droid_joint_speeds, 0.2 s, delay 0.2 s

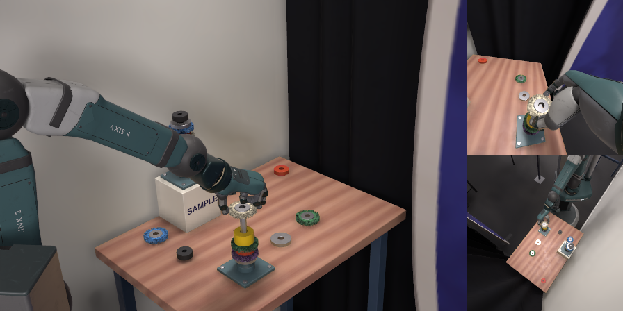R joints 43 -5 133 9 37, 417 -288 163, 39 13 -91, 32 -95 0, 36, tips 15 12 124, 15 80 125, 6 46 62. Torso joints 531. Base. Camera -677 -455 847, 88 14 -46, 13 -99 -6

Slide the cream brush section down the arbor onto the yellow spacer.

[0.00, 0.12, 0.08, -0.21, 0.00, 0.78, 0.000, 0.000, 0.000, 0.000, 0.000, 0.000, 0.000, 0.000, 0.000, 0.000, 0.000, 0.000, 0.00]
